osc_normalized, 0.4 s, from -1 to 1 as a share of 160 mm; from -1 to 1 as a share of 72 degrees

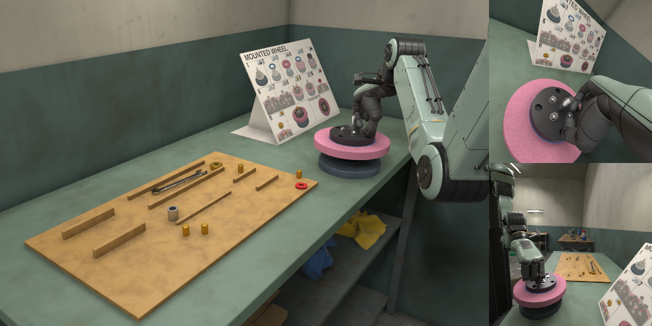R 597 -319 101, 2 -1 -100, 88 -46 3, 6, tips 22 38 129, 24 73 131, 8 53 84, -13 50 75. Base. Camera -116 556 493, 75 -52 -41, -57 -82 0

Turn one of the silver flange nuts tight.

[0.008, 0.001, 0.002, -0.001, -0.003, 0.191, 0.90, 0.000, 0.006, -0.001, 0.000, 0.000, 0.000, 0.000, -0.001, 0.029, 0.000, -0.006, 0.020, 0.000, 0.000, 0.000]
